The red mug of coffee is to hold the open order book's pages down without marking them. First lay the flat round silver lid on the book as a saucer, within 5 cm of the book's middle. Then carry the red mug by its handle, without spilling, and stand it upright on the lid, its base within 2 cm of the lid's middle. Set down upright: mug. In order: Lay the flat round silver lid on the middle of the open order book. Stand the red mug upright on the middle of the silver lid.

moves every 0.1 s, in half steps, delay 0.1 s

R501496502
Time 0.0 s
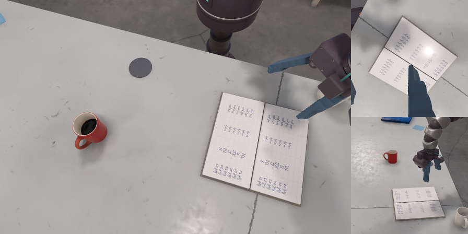C569 R571621298500600501545501411116e562519350

R488502507500502500500
R470508514498506500500
R445514524498510500500
R425520530498514500500
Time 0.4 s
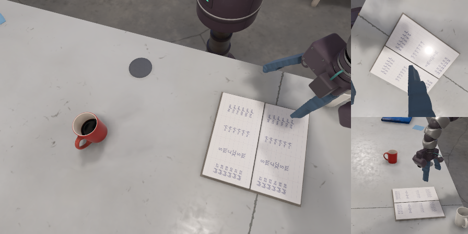C569 R566623300501600500542500409116e560518351

R412524535498516500500
R405528537498518500500
R402530543500518500500
R402528543498518500500
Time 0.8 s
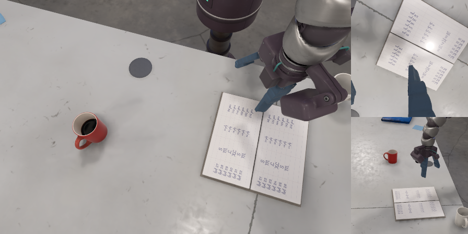C569 R547630307502600498531498405116e546516355

R402528543498518501500
R403528545500520502500
R403530545498520501500
R404532549498518501500
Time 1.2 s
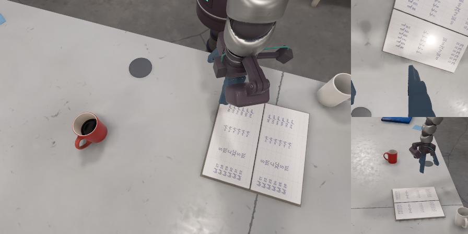C569 R523638317502600496515495401116e525516361

R404530549498518501500
R405528547500518502500
R406530550500518502500
R408530552498520501500
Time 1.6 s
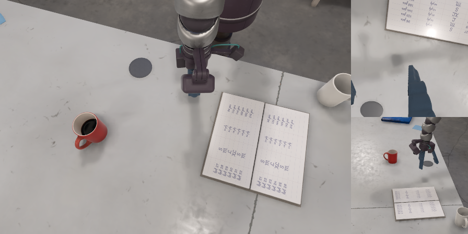C569 R505645326501600494504494400116e513519366

R406526552498520501500
R407526554500518502500
R409526557500518502500
R409522557497520503500
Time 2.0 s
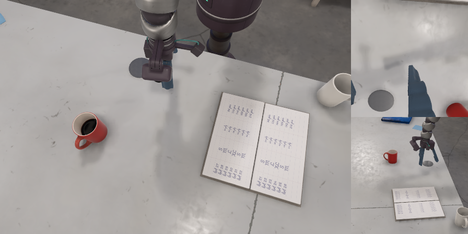C569 R482652338500600492488492401116e492524375

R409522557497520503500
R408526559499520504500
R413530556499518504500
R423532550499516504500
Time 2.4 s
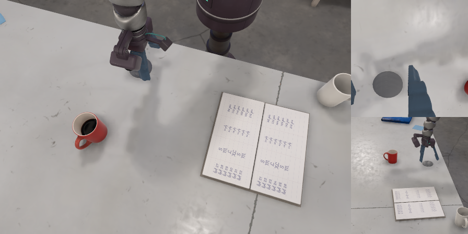C569 R462659350499599490473490404116e477529384

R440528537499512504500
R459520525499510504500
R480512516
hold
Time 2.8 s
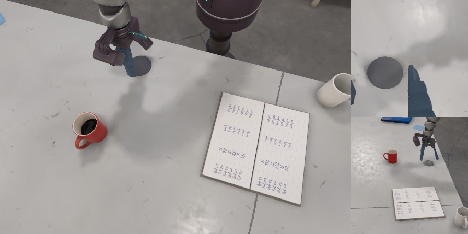C569 R453664355497599489467489406116e470533388

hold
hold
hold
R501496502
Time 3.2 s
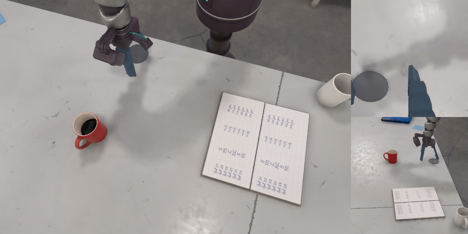C569 R452665356496599490467489406116e470534388

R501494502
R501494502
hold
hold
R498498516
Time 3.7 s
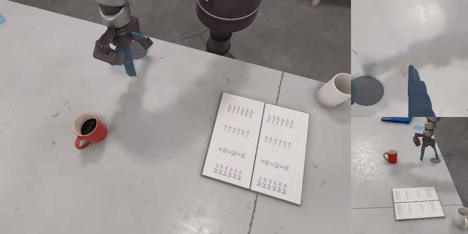C569 R453664356496599490467489406116e470533388

R496498534
R490498553
R485496562
R487498565
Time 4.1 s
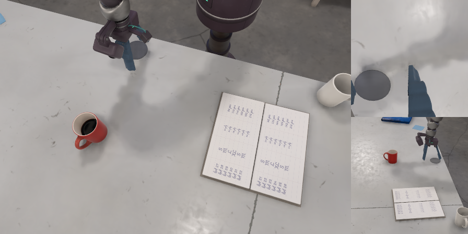C569 R450664366496599489467488406116e467532395

R490498561
R491496545
R495498532
R498498516
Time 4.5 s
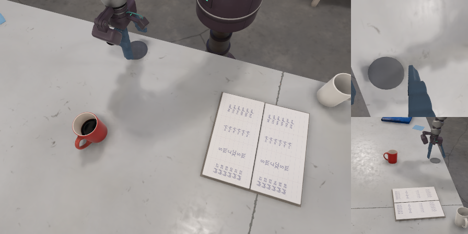C569 R449664375496599489467488406116e464531402

R501498506
hold
hold
R502512500
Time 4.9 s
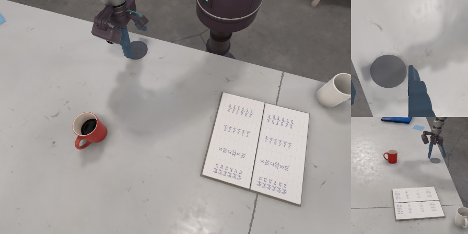C569 R448665376496599489467489406116e464531404

R501526502
R500528502
R500518500
R502512500
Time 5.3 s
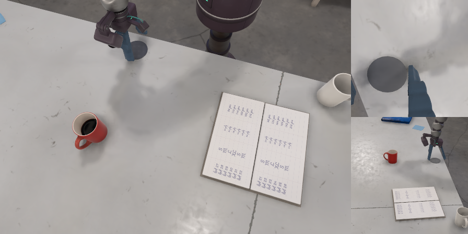C569 R448670376496599489467489406116e462536402

R503508503
R501506504
R501504502
hold
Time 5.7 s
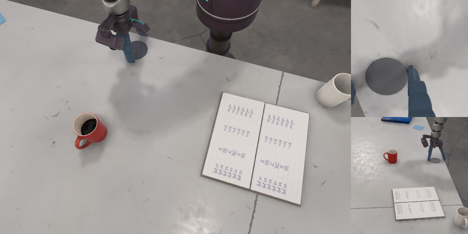C569 R448672376496599489467489406116e462538401

hold
R506500510
R510498521
R514498536
R515498541500500500496
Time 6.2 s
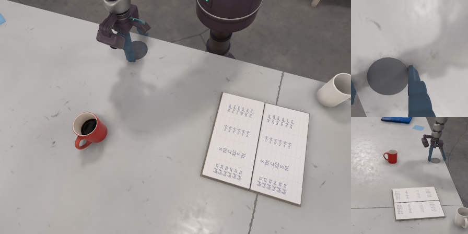C569 R449672379496599490467489406116e462537403

R512498536498500501500
R510498529496500501496
R510500527494500501500
R507500522494500501495
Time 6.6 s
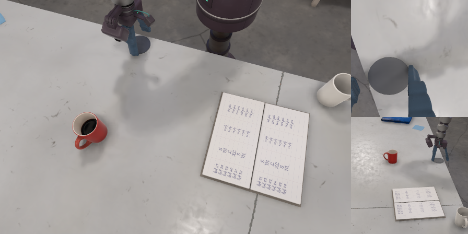C569 R452672385495599488467487407108e462536407

R507500522496500501500
R506500520498500501490
R505502515498500500500
R504504509500500500487
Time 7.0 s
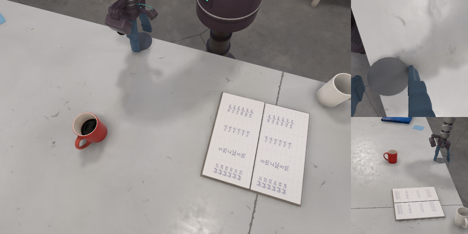C569 R453672389493598482467481408093e461536414

hold
hold
hold
hold
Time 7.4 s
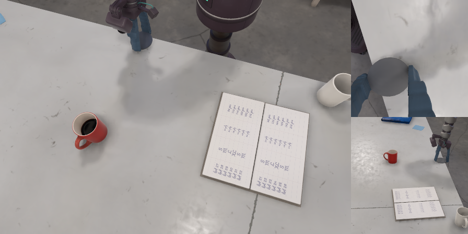C569 R453672390493598482466481408086e461536414

R501504502502498500490
hold
hold
R501494502
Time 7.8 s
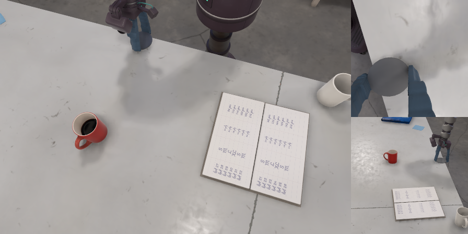C569 R453672389494598482467481407086e461536414

R500482502
R497468495
R496464489
R496466483
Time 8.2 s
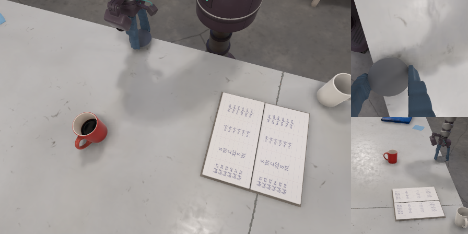C569 R453667389493598483467482407086e463532414

R494470480
R496482489
hold
hold
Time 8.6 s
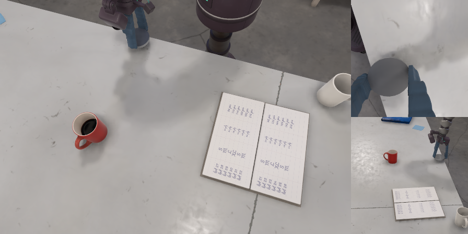C569 R452664386494598483467482407086e464529414

hold
R517490488500496500500
R533486473500492500500
R554484455502486499500
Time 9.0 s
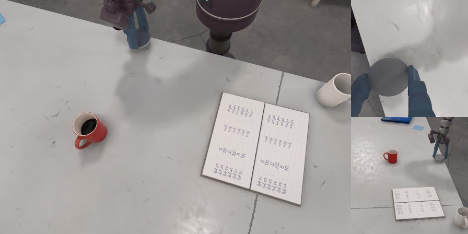C569 R454663384494598482469481407086e465529413

R567484442502482499500
R578488430500478498500
R583496427500478498500
R583498427500478498500
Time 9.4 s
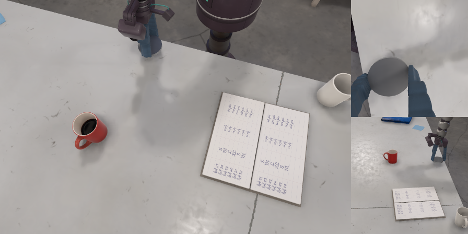C569 R471661369496599485484484403086e479525396

R583498425499476498500
R583498425499476496500
R583498427501476496500
R582498429500476498500
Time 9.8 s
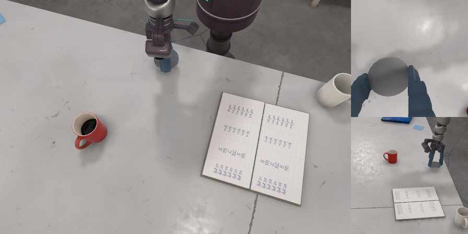C569 R486661355499599486499486401086e489526386

R581496427498478500500
R583496427498478500500
R583496427499476498500
R581496427498476500500
